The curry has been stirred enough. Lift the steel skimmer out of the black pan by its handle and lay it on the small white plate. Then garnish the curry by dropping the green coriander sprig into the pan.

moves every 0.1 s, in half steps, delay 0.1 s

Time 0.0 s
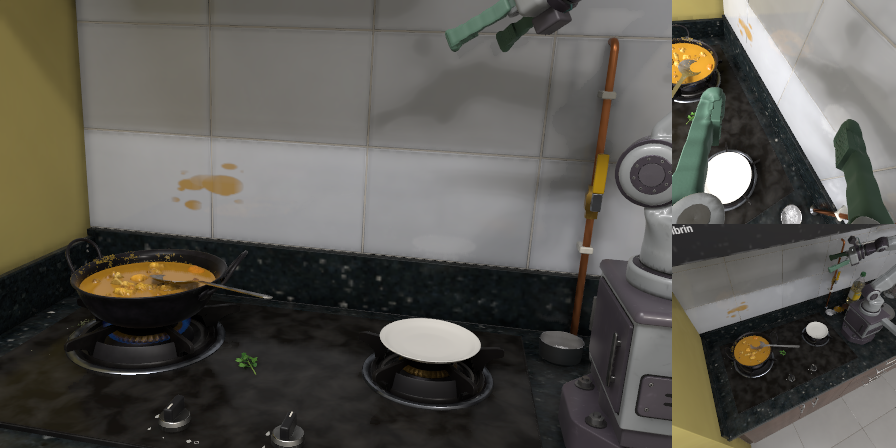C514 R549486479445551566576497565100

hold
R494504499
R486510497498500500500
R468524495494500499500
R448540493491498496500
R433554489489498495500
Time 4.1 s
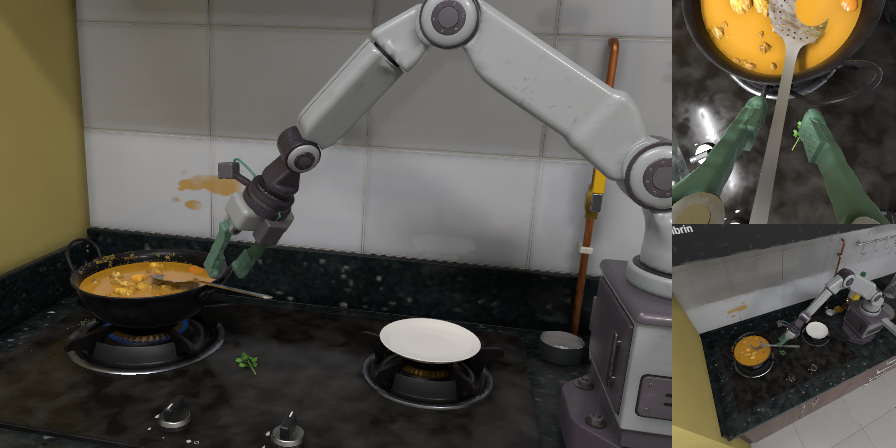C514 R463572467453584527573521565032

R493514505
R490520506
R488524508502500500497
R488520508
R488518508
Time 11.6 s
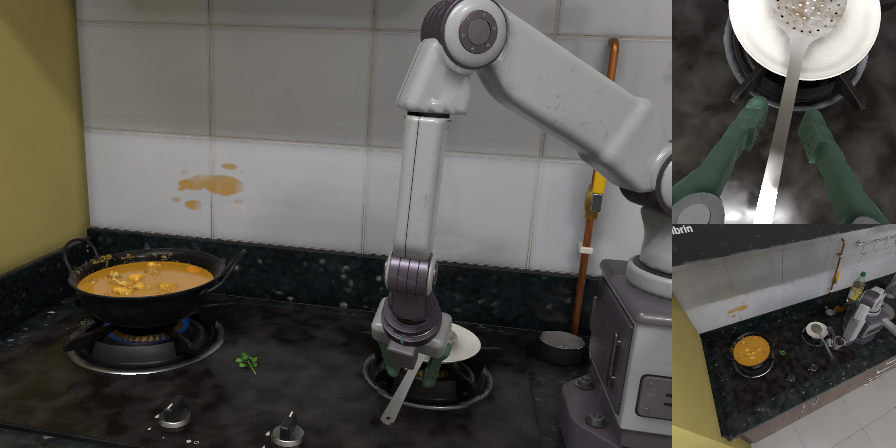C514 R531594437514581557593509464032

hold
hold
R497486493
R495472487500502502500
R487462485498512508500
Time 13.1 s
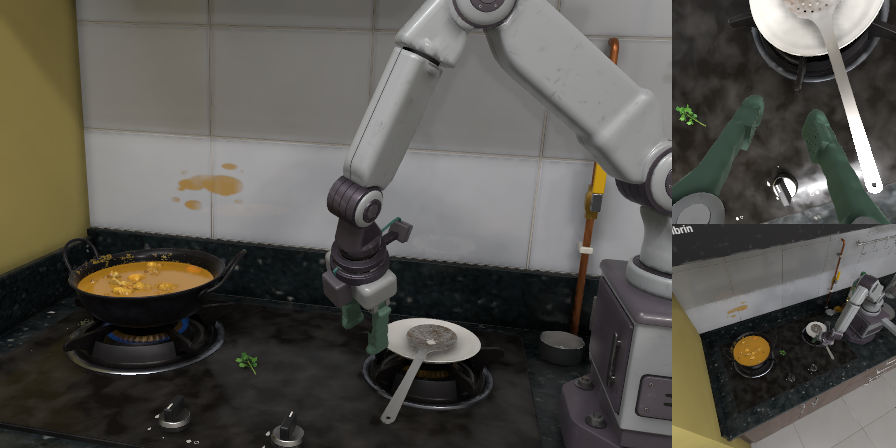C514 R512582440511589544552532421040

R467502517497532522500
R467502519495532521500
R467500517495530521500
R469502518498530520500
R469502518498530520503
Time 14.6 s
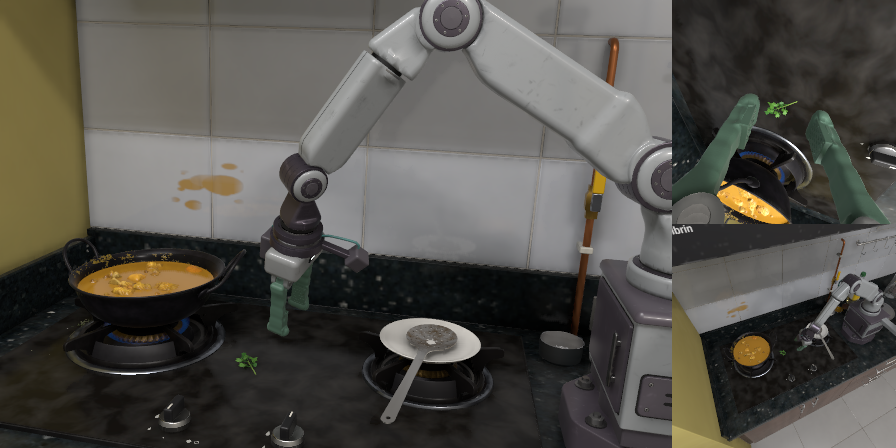C514 R486583455490594533453525415046

R465506521497530522500
R464508523497532522500
R464512523497532522500
R464516523497530522500
R469522522496528520500
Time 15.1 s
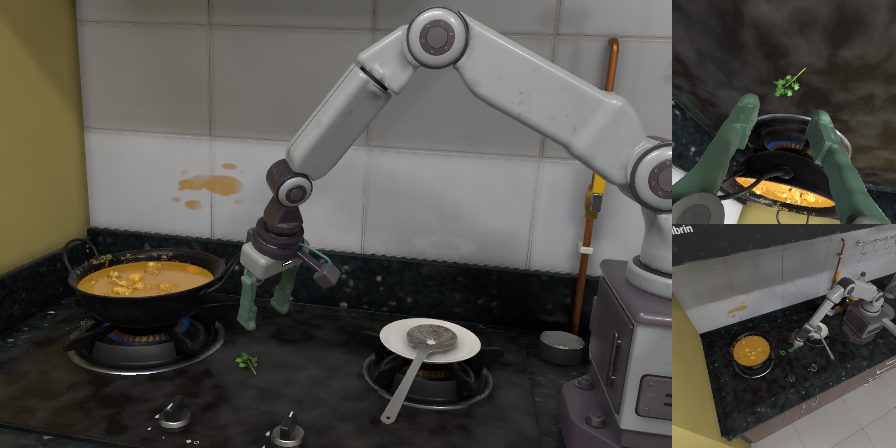C514 R476586461481592534427510433046

R473528519496526518500
R483526513499520514500
R490518506500514510500
R495508503
hold
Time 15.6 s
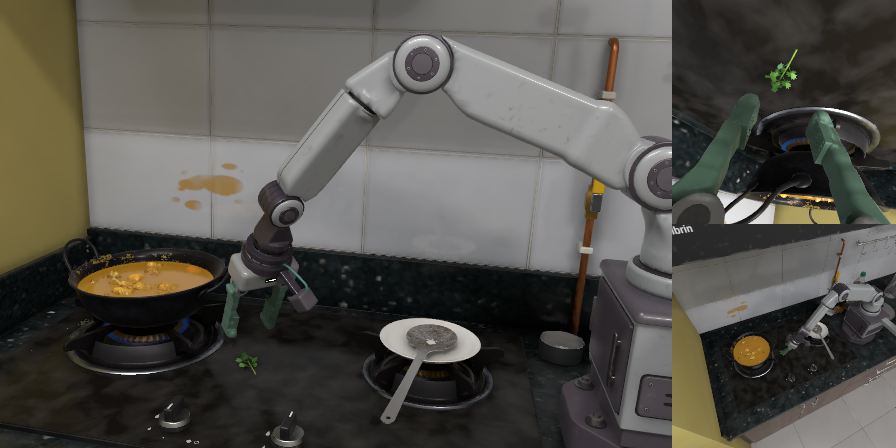C514 R472592464477591536416500446046

hold
hold
R497510503
R493524511500498500494
R488544518500496500500
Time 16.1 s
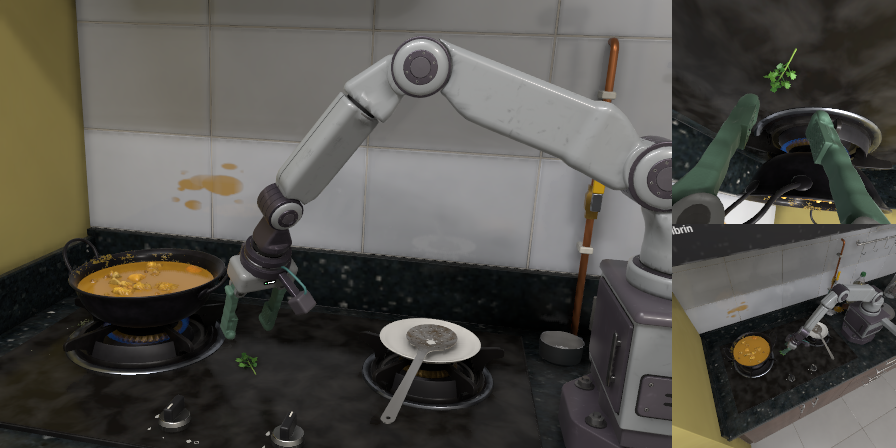C514 R471594465477591535417500445045

R483556521500494500500
R488554516
R494542509
R497530503
R498520502
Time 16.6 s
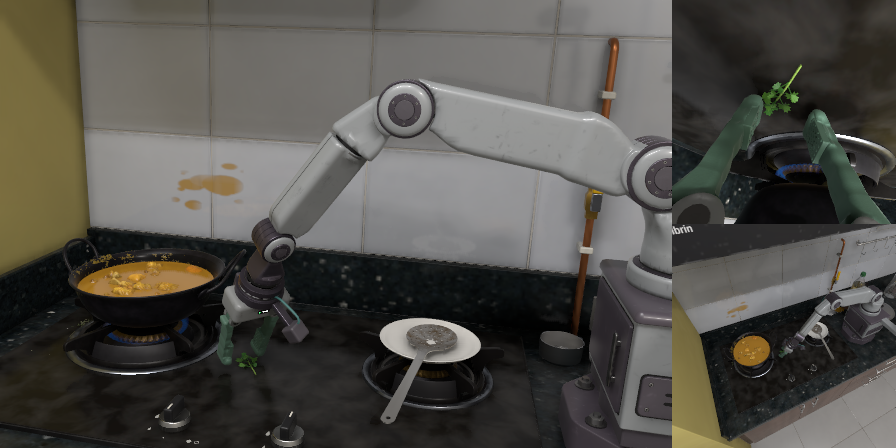C514 R469607468476591535418501443040

R498510500
R502508500500500500492
R505508503
R509508506498500502486
R513506507
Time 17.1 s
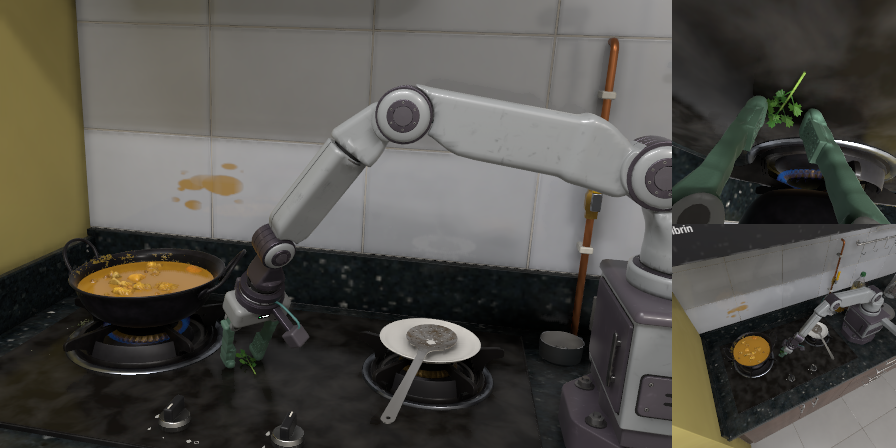C514 R470607469476591535418501443026

R513508507500500502489
R516508510
R518510512498500498490
R518510512498500500492
R514508509500500500495
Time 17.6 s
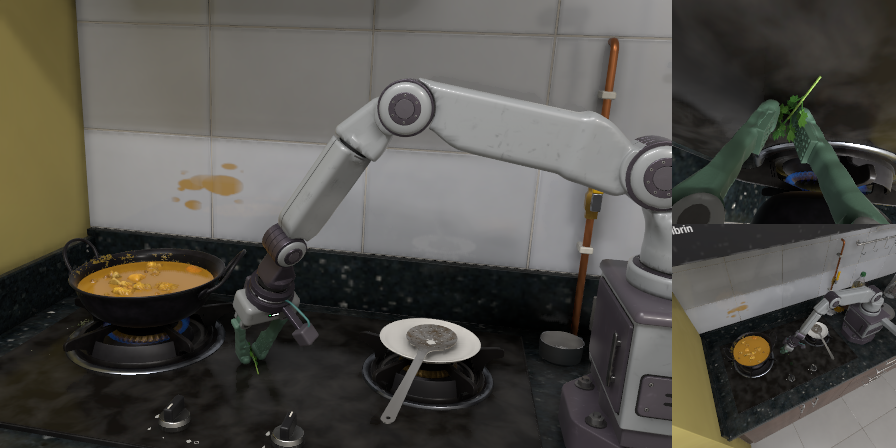C514 R473608471476591534418500443006

R511506507
R505504503
R505498503
R503490503
R500474500
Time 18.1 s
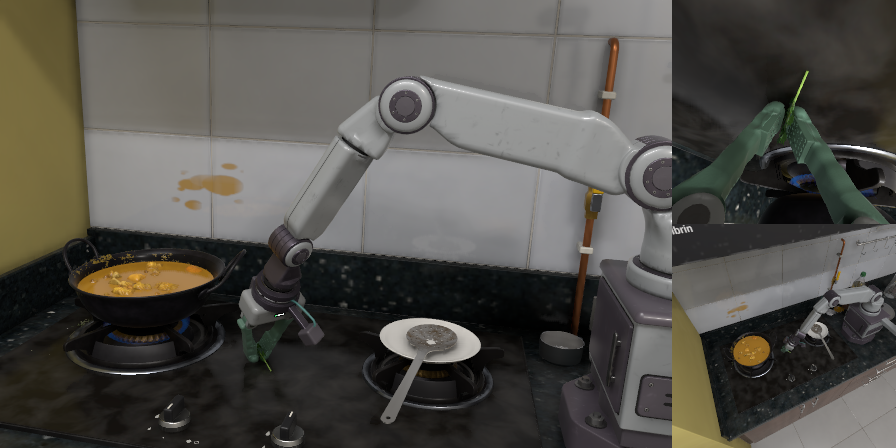C514 R474607472476591535418500443003

R500464500
R500468500
R502480500
R500490500
R500496500
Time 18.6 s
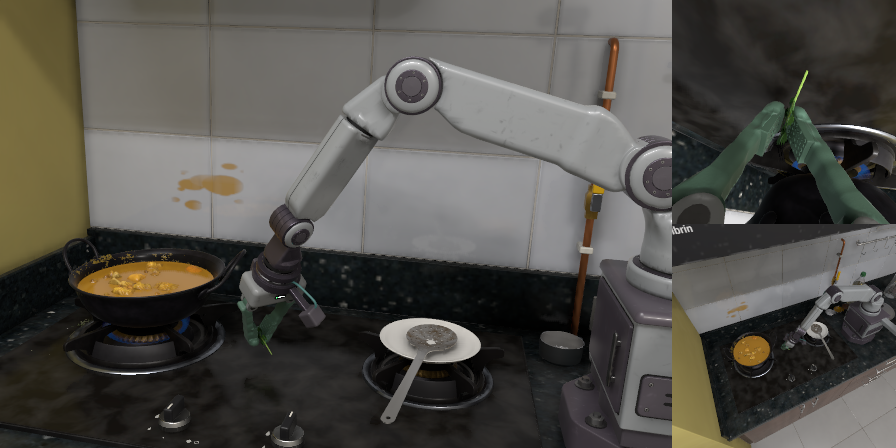C514 R474601472476591535418500443003

hold
hold
R500490498498504502500
R502478498495510505500
R507462497490518508500
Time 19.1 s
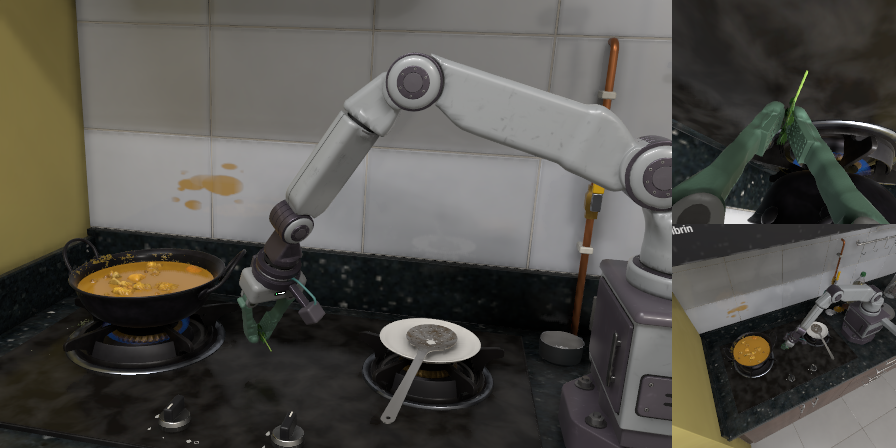C514 R475598472476591534416498446003

R507448495485524511500
R509444496483528513500
R509444496483530513500
R507444495483532513500
R507446495483532513500
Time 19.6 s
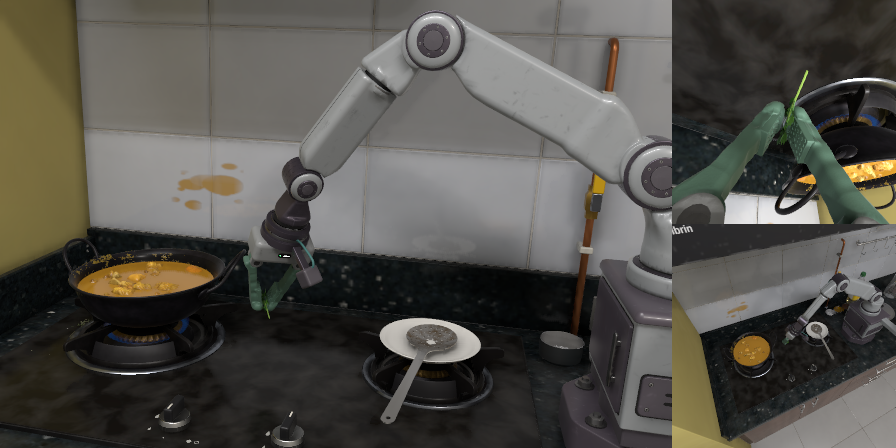C514 R476583471473592527406481471003

R505450497483530513500
R505450497483530513500
R502450498482532514500
R498452498482532514500
R492454500483530513500
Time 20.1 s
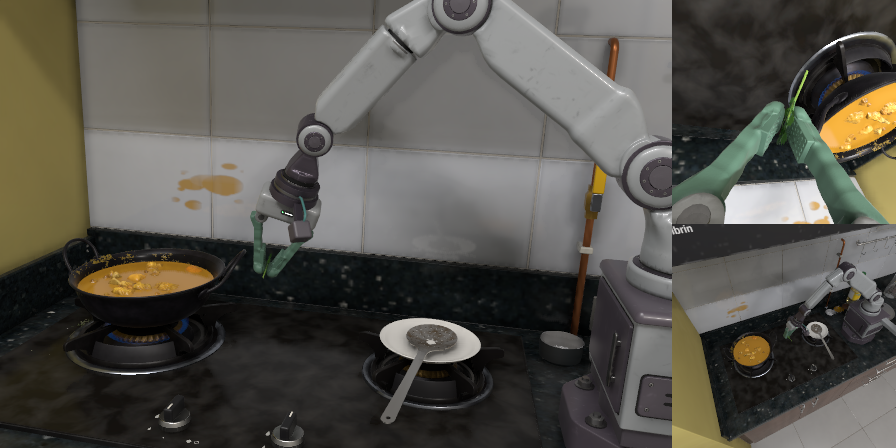C514 R477569471468592521406467503003

R487456503483530513500
R480458508482530514500
R474462508482530514500
R469468511483530513500
R464472513483530513500
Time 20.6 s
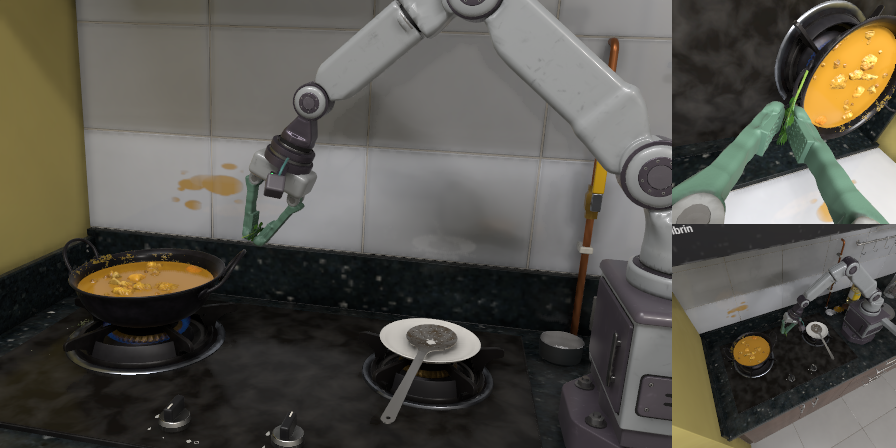C514 R471559473462591516416459536003

R462476514485530513500
R462480514485532513500
R458484515482532514500
R458488515482530514500
R458490515484530515500
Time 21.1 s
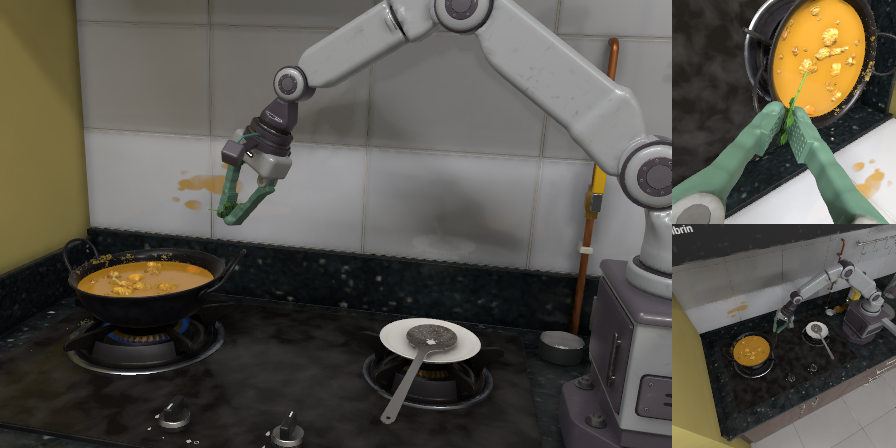C514 R460554477456589514436458564003

R455492517484530515500
R453498518482532514500
R455504517483532513500
R457514517485530513500
R460524516484530515500
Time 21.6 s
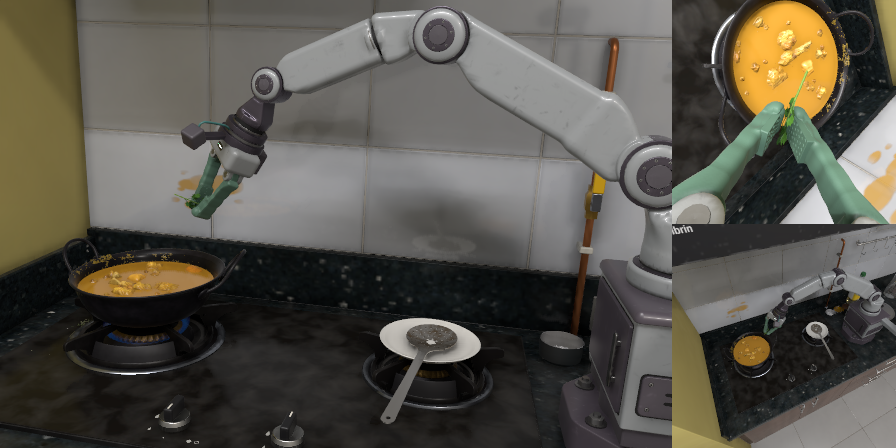C514 R448554481450585515463463585003

R464534514482532514500
R469542511482532514500
R475550509484530515500
R482554506484530515500
R484556507485530513500
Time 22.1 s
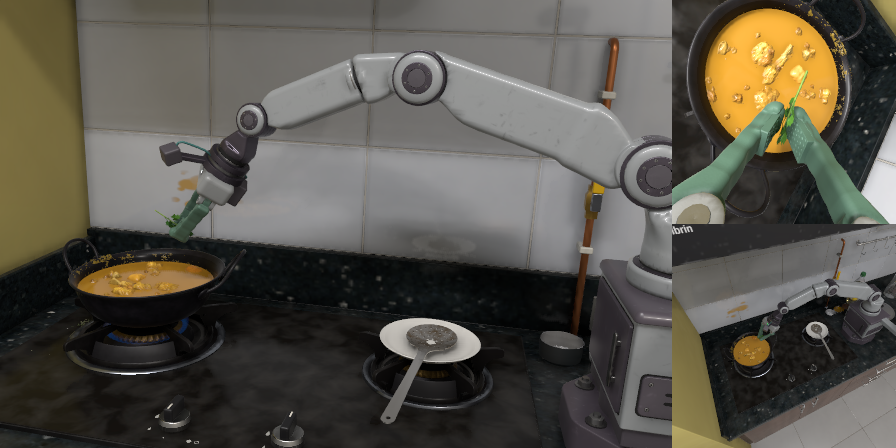C514 R441566484443580518495475597003

R487554505485528511500
R489542504490520510500
R493528503492512506500
R498514502497506503500
R498504500500502502540
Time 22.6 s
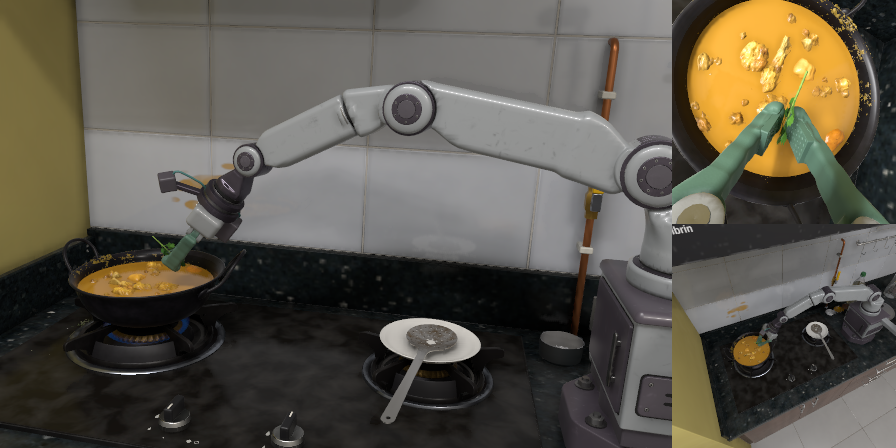C514 R438576485440578521513484598003

R500500498500500500540
R500500500500500500540
R500500500500500500536
hold
hold
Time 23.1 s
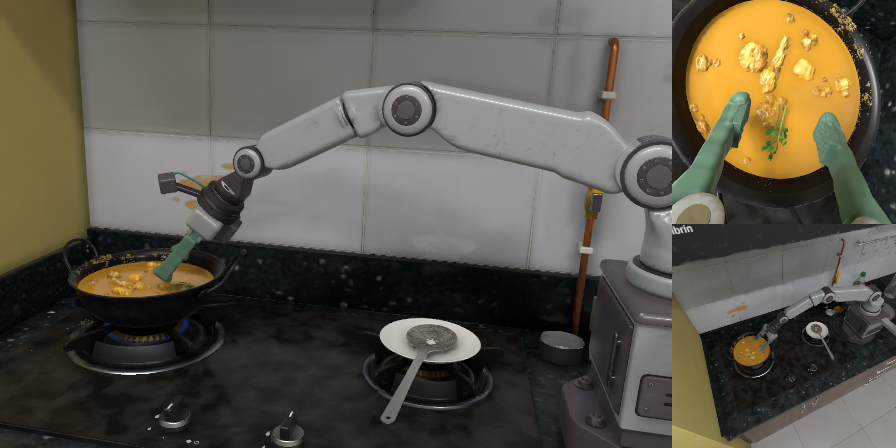C514 R438576485440577521513484598060

hold
hold
hold
hold
R502498500
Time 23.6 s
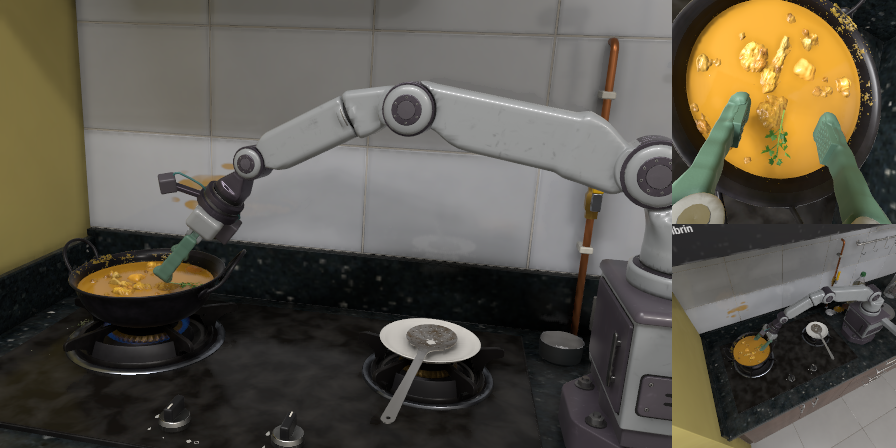C514 R438576485440577521513484598060

R504490499
R511480496500500498505
R525460491
R540444484499500496511
R556434480497500493500
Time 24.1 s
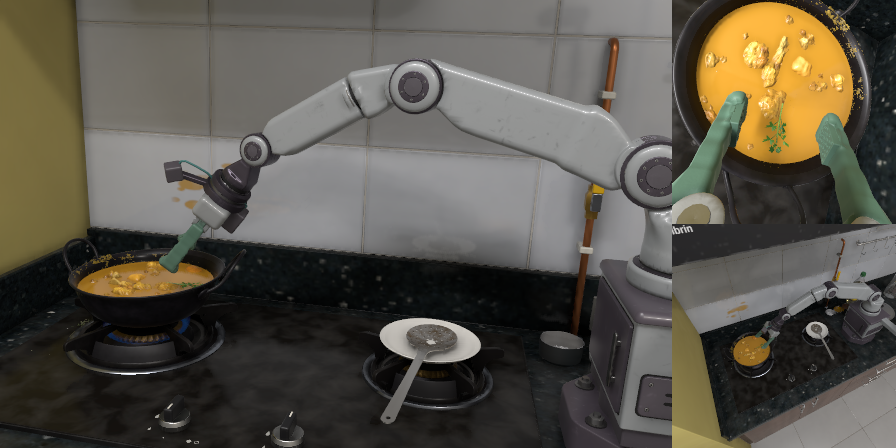C514 R444568483441578521513484598072

R566432478496500491506
R573436475494500488500
R577444474495500487500
R576450474497500487500
R569456475496500489500
